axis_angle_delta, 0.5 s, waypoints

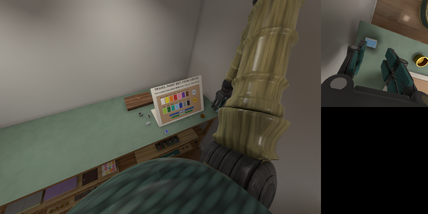R 373 -775 58, 1 1 -100, 14 99 1, 44. Base. Head -33 48. Camera 115 -45 726, 56 -37 -74, -55 -83 0

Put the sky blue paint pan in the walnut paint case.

position: -3.2 -0.6 -1.6; rotation: 0.22 0.92 0.33 0.5
base: 0.0 0.0 0.0
